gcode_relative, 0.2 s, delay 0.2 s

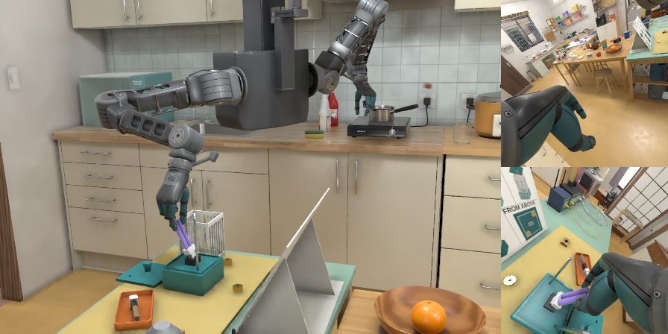R 313 -565 186, -10 10 -99, 47 -87 -13, 12, tips 15 27 124, 15 64 125, 6 45 63, -10 43 56. L -18 546 332, -2 -17 -98, -99 17 0, 23, tips 15 -20 124, 15 -73 125, 7 -43 74, -10 -40 66. Base. Camera 1470 -1204 644, -77 59 -23, 61 79 -3

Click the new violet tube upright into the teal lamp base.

T1 G91 G1 X1.6 Y4.2 Z0.8 A-2.6 B1.6 C0.4 S0.0
T1 M100 (thumb) 0.5 -1.1 0.1
T2 G91 G1 X0.0 Y0.0 Z0.0 A0.0 B0.0 C0.0 S23.4
